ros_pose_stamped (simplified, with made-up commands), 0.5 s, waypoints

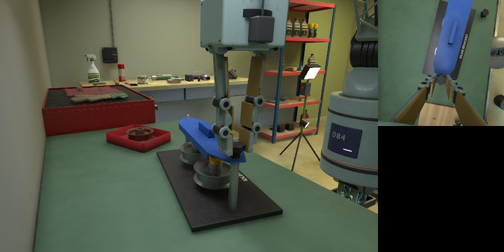R 841 217 161, 0 0 -100, -100 7 0, 31. Camera 1119 573 314, -43 -86 -28, -89 45 0
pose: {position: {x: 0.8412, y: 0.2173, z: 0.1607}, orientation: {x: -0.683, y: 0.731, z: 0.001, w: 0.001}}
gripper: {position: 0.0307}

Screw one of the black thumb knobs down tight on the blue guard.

pose: {position: {x: 0.8412, y: 0.2172, z: 0.1606}, orientation: {x: -0.401, y: 0.916, z: 0.000, w: 0.001}}
gripper: {position: 0.0000}
